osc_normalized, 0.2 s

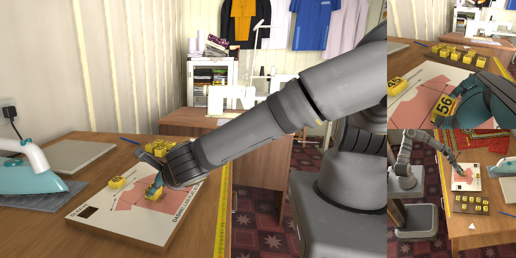R 505 85 42, 64 -5 -77, -7 -100 1, 20, tips 12 17 105, 12 61 105, 6 37 56. Base. Camera 277 535 347, 26 -92 -29, -96 -27 0

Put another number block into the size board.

[0.003, 0.000, -0.018, 0.003, 0.043, 0.000, 0.87, 0.000, 0.000, 0.000, 0.000, 0.000, 0.000, 0.000, 0.000, 0.000, 0.000, 0.000, 0.000]
